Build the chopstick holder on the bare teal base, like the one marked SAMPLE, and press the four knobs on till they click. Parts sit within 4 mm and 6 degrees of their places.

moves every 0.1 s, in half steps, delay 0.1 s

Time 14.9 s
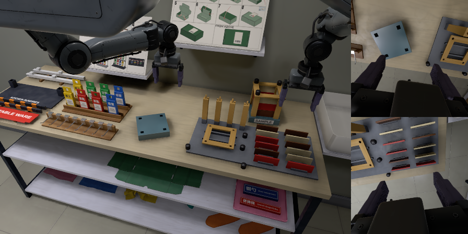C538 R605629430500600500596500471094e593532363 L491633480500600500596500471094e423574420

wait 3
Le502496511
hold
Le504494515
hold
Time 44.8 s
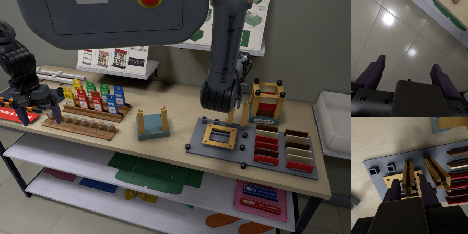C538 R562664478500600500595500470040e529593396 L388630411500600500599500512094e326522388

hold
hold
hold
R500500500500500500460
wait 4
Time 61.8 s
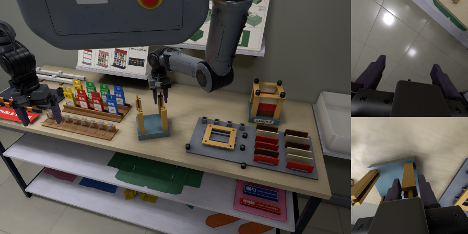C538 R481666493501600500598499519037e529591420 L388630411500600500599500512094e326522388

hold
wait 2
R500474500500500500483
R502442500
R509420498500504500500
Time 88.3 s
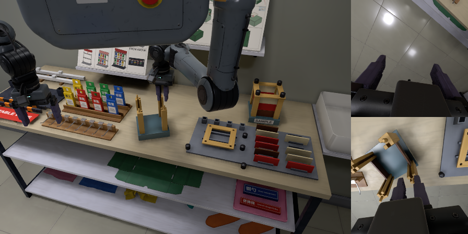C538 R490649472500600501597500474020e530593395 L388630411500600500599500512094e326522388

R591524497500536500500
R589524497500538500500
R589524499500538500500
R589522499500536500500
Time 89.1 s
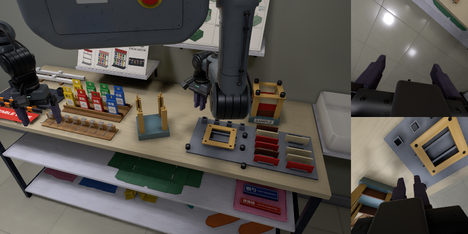C538 R532660471500600500564500424020e534591384 L388630411500600500599500512094e326522388

R591522497500536500500
R589522499500538500500
R587524498500538498500
R589524499500536498500e512504519
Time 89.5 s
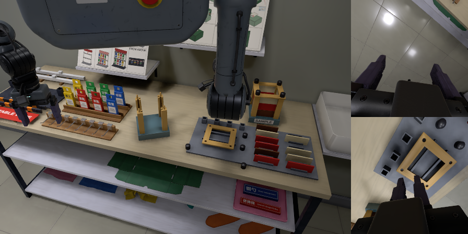C538 R550665470500600500543500410020e533591385 L388630411500600500599500512094e326522388

R591522497500536500500e512504526
R591522499500536500500e512504528
R589522499500538500500
R589522497500538498500
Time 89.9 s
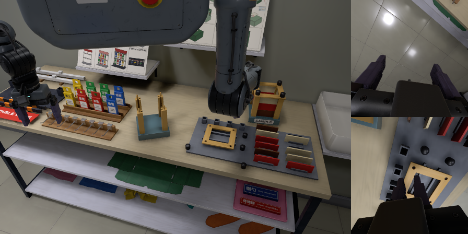C538 R570670470499600500516500401020e535592392 L388630411500600500599500512094e326522388

R589522499500536498500
R589524497498536500500
R591522499500536500500
R587520498500536498500
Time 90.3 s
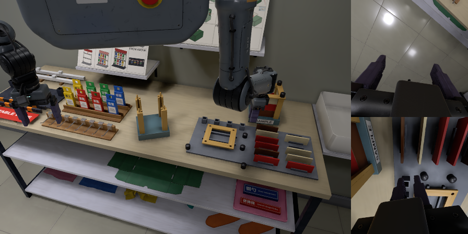C538 R590675469499600500488500401020e541592400 L388630411500600500599500512094e326522388

R570518498500530498500
R549512500500522500500
R527506500
hold
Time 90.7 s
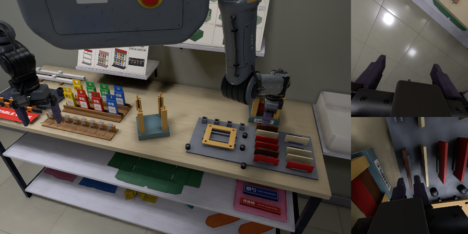C538 R601678469499600500471500404020e547591406 L388630411500600500599500512094e326522388

hold
hold
R498516500
R499532498
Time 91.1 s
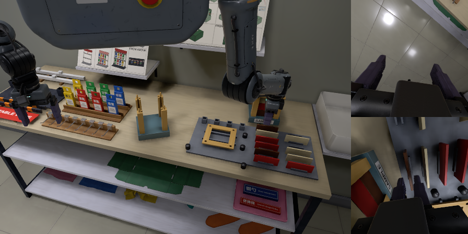C538 R601681469499600500471500404020e547591406 L388630411500600500599500512094e326522388

R499536498
R500530500
R498518501
R500506500
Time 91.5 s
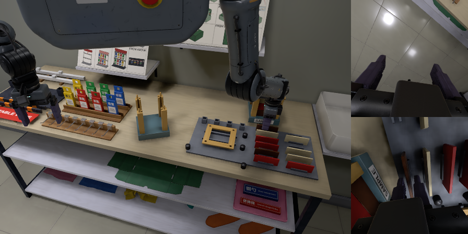C538 R601686469499600500472500404020e550591407 L388630411500600500599500512094e326522388

hold
hold
R500500500500500500480
hold
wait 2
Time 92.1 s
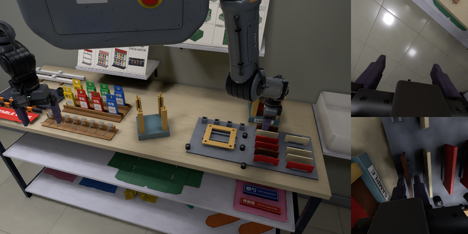C538 R601686469499600500472500404020e550591407 L388630411500600500599500512094e326522388

hold
hold
R500494500
R498472500
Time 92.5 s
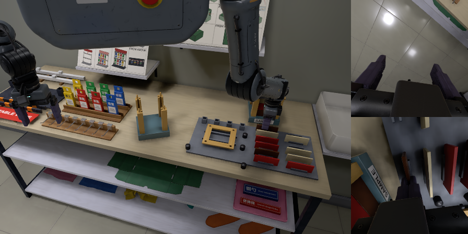C538 R601686469499600500472500404005e550591407 L388630411500600500599500512094e326522388

R491450502
R459448507500496500500
R425454511498492500500e455508466
R404464514498490500500e455506464
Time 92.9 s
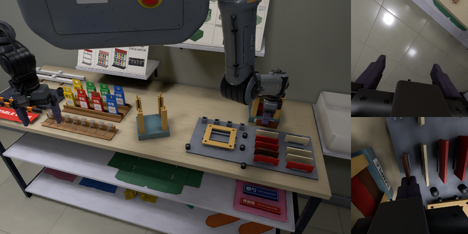C538 R592675470500600500474500403005e542592402 L388630411500600500599500512094e326522388

R400470515500490500500e457502467
R395472516500490500500e462500468
R395474516500488502500e470498470
R398474514500488502500
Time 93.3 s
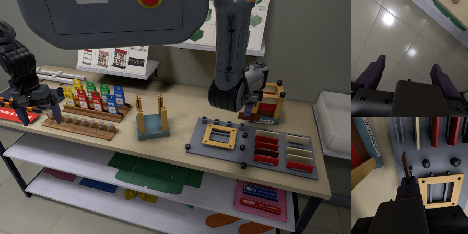C538 R570668474500600500482500402005e534593394 L388630411500600500599500512094e326522388

R399472517500490500500
R399472517500490500500
R400474515500490502500
R400474515500490502500
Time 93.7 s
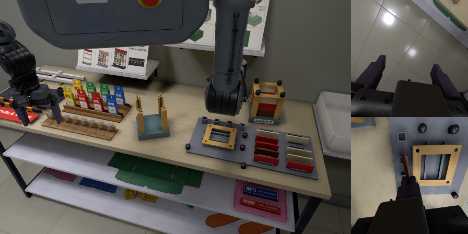C538 R550663477501600500489500401005e532592390 L388630411500600500599500512094e326522388

R399474517502490500500
R399472517502488500500
R400472515500488502500
R399472517500490502500
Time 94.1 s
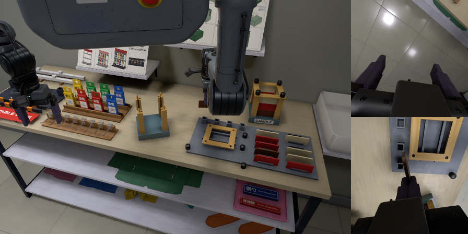C538 R528657480500600500498500400005e533592391 L388630411500600500599500512094e326522388

R399472517500490500500
R400472515500490500500
R400474515500490502500
R397474516500490502500
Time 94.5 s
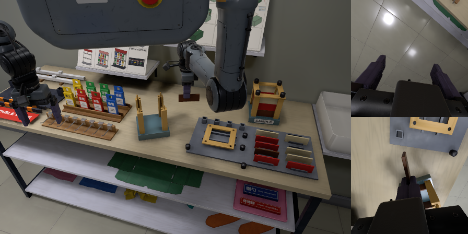C538 R505651484500600500505500400005e533593398 L388630411500600500599500512094e326522388

R397472516500490500500
R399472517500490500500
R400472515500488500500
R398472514500488502500
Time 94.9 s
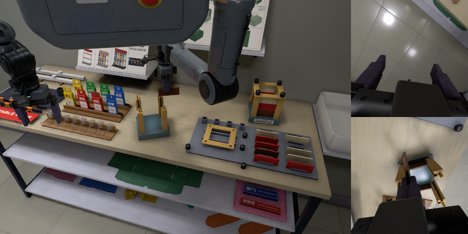C538 R483645487500600500513500401005e527592410 L388630411500600500599500512094e326522388

R406478514500490502500
R436504509500494500500
R470528505
R492524500
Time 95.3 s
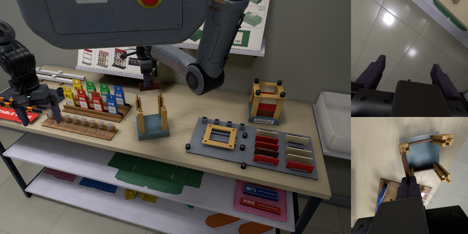C538 R466643490501600500519500402005e520590418 L388630411500600500599500512094e326522388

R498508500
hold
hold
R502512500
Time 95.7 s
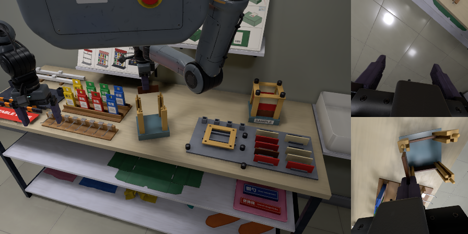C538 R465645490500600500519500402005e520590418 L388630411500600500599500512094e326522388

R502524500500498500500
R502528500
R502524500
R502520500
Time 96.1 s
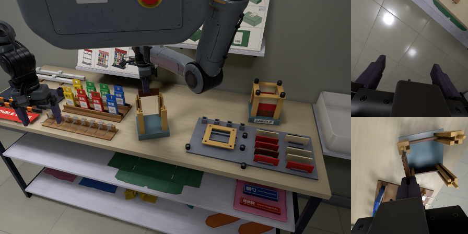C538 R466651490500600500520500402005e520590418 L388630411500600500599500512094e326522388

R500516500
R500510500
hold
hold
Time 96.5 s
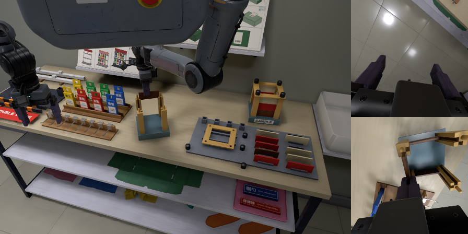C538 R466653490500600500520500402005e520590418 L388630411500600500599500512094e326522388

R500522500
R500548500
R500568500e503498513
R500576500e502496519
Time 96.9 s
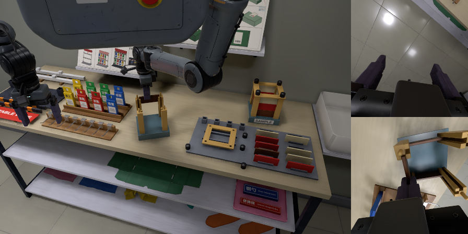C538 R465663490500600500520500402005e520590420 L388630411500600500599500512094e326522388

R502578500501500502500
R498572500
R498554500
R500536500
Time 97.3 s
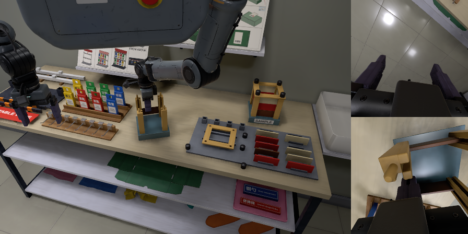C538 R466679490499600500520500402005e518589424 L388630411500600500599500512094e326522388

R500518500
R500506500
hold
hold
R500502500500500500512
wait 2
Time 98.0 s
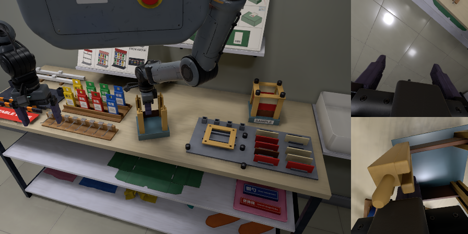C538 R466680490499600500520500402005e517588425 L388630411500600500599500512094e326522388

hold
hold
hold
hold
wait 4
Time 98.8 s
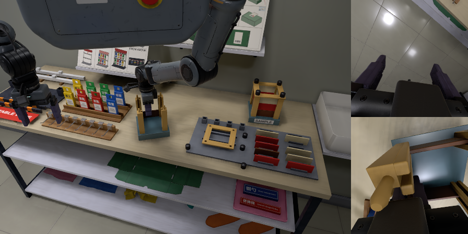C538 R465680490499600500520501402017e517588425 L388630411500600500599500512094e326522388

hold
R500472498500500500503
R500440498
R500416500
R502402500
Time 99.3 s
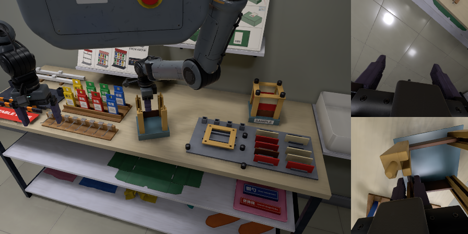C538 R465666490499600501520501402020e519590420 L388630411500600500599500512094e326522388

R511396497
R526406488499502498500
R556446474499506498500
R583486462498510500500
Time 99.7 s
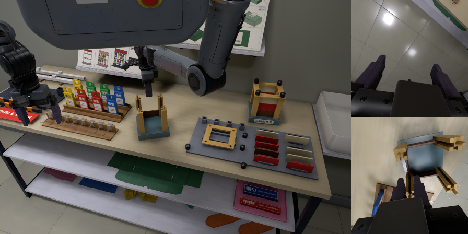C538 R471650487500600501518501402020e524592413 L388630412500600500599500512094e326522388

R598512454498512500500
R598522454500512500500
R595524455500510500500
R595524455500510500500
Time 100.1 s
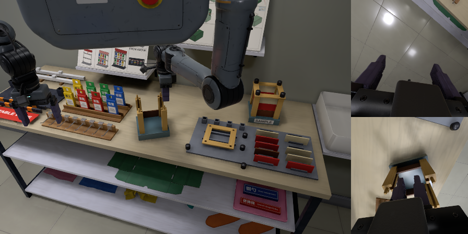C538 R496655476499600500509500400020e534593396 L388630411500600500599500512094e326522388

R595524455500512498500
R595526455500512498500
R595524455500510500500
R593524455500510500500
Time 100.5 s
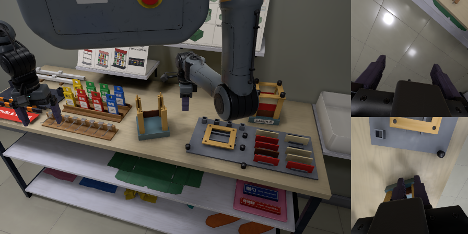C538 R514659467499600500501500400020e537590380 L388630411500600500599500512094e326522388

R595524455499512498500e494484447
R595524455499512498500e486486455
R595524455500510500500e476486461
R593524455500510500500
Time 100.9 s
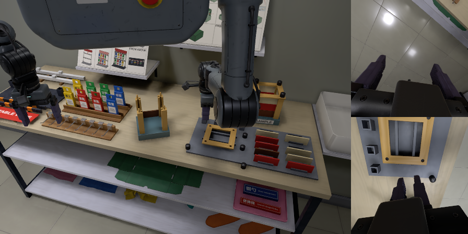C538 R535665457500600500493500400020e533587370 L388630411500600500599500512094e326522388

R595524455500512500500
R595524457500512500500 L500500500
R595524455500510498500
R595522455500510498500
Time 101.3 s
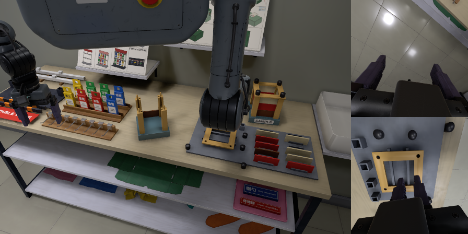C538 R556670447499600500484500401020e525586368 L388630411500600500599500512094e326522388

R597522456500512500500
R595524457500512500500e506512524
R595524455499510498500
R595520455499510498500
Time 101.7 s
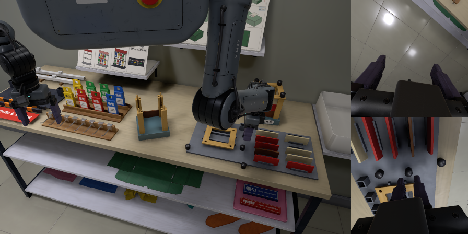C538 R580676435500600500475500403020e526588373 L388630411500600500599500512094e326522388

R574516464500510500500
R553512476500506500500
R528508488
R509502496
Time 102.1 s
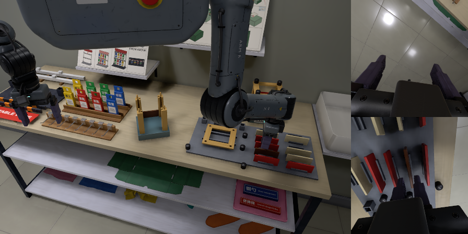C538 R590678431500600500471500404020e530589377 L388630411500600500599500512094e326522388

R500500500
hold
R500502500
R500516500
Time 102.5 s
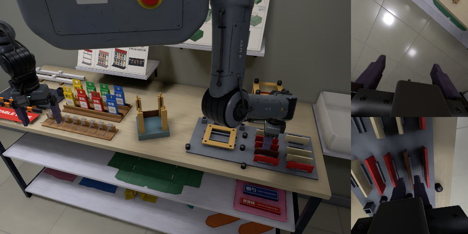C538 R590678431500600500472500404020e530589377 L388630411500600500599500512094e326522388

R499532498
R499536498
R499530498
R500518500
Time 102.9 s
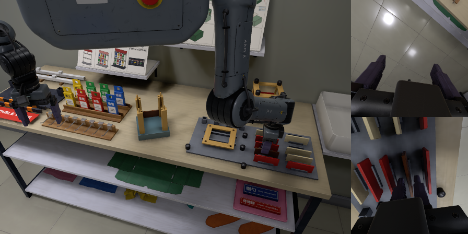C538 R589685430500600500472500404020e534589376 L388630411500600500599500512094e326522388

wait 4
R500500500500500500480
hold
hold
hold
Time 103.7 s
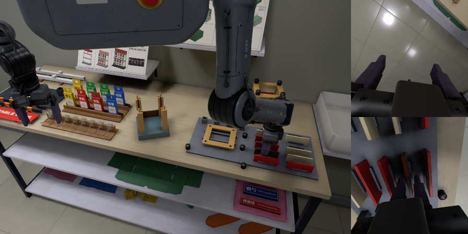C538 R589686431500600500472500404020e534589376 L388630411500600500599500512094e326522388

hold
hold
R498496500
R493476502
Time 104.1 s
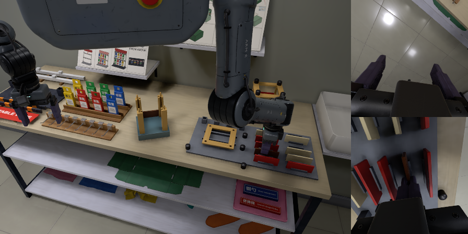C538 R589686431500600500472500404005e534589376 L388630411500600500599500512094e326522388

R485456504500498500500
R454454513500494500500
R421462522500490500500e460488472
R405466526500490500500e466482463
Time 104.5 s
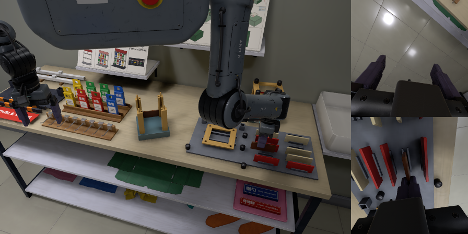C538 R579677434500600500476500403005e526588372 L388630411500600500599500512094e326522388

R406468525500490500500e483482461
R405470526500488502500e501482461
R405470526500488502500
R407468529500488500500
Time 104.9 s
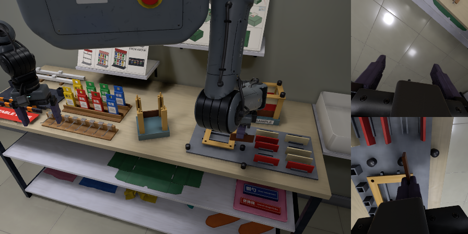C538 R558669439500600500484500401005e525583363 L388630411500600500599500512094e326522388

R405468528500488500500
R405468526502488500500
R405470528501490502500
R405470526500490502500
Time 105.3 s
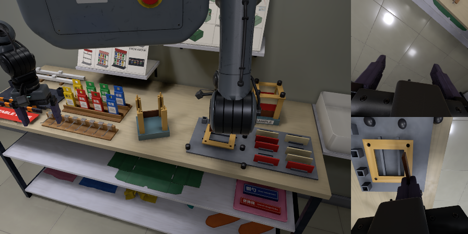C538 R537662445500600500492500400005e533582359 L388630411500600500599500512094e326522388

R405468528500488500500
R405468526500488500500
R405468526500488502500
R403468528500488502500
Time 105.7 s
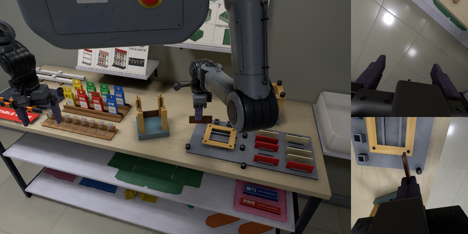C538 R516655451500600500501500400005e544585367 L388630411500600500599500512094e326522388

R403468528500488500500
R405468526500490500500
R405468526500490502500
R403470526500488502500
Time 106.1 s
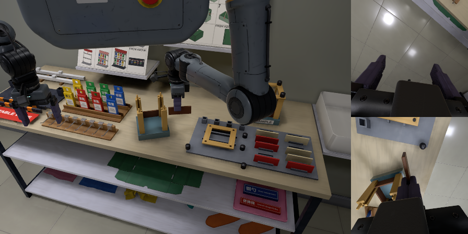C538 R495648457500600500510500400005e544590381 L388630411500600500599500512094e326522388

R403468526500488502500
R407468527500488500500e448514562
R411474526500490500500
R440502518500494502500
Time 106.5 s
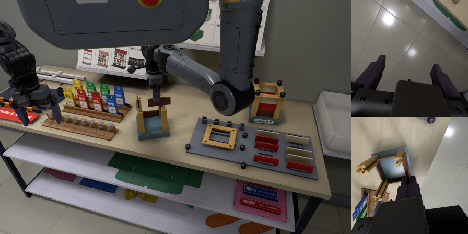C538 R475642463500600500518500402005e535593396 L388630411500600500599500512094e326522388

R471528508500496502500
R494524501
R500508500
hold
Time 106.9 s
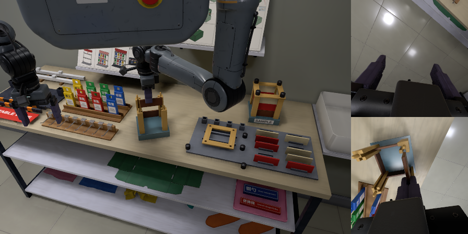C538 R471646464500600500520500402005e533593398 L388630411500600500599500512094e326522388

hold
R500512500
R500524502500502498500
R500526502
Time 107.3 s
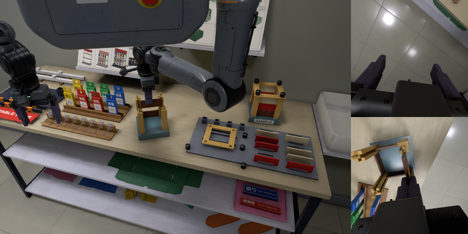C538 R471648464500600500520500402005e533593399 L388630411500600500599500512094e326522388

R500522502
R500520500
R500516500
R500508500
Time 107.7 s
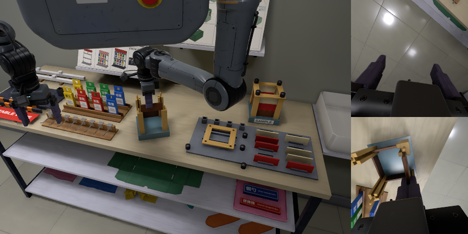C538 R471653464501600500519500402005e534593400 L388630411500600500599500512094e326522388

hold
hold
R500524500
R500548500
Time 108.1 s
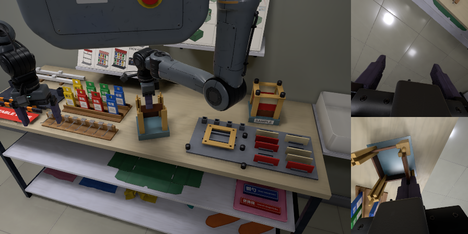C538 R471655464500600500519500402005e534593400 L388630411500600500599500512094e326522388

R500566500
R500578500
R500578500
R500572500
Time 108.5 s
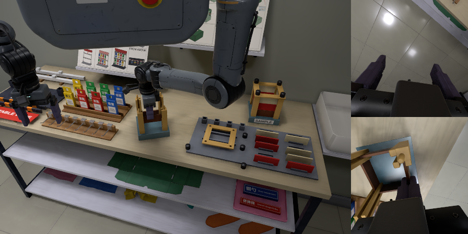C538 R471671464501600500519500402005e533593403 L388630411500600500599500512094e326522388

R500554500
R500536500
R500518500
hold
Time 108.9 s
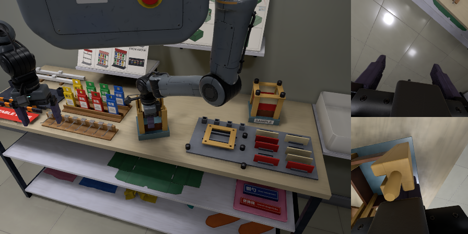C538 R471680464500600500519500402005e531593405 L388630411500600500599500512094e326522388

hold
R500500500
hold
hold
hold
R500500500500500500512
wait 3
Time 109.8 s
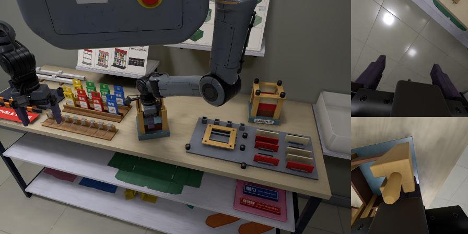C538 R471680465501600500519500402017e531593405 L388630411500600500599500512094e326522388

hold
hold
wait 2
R500472500500500500503
R500442498
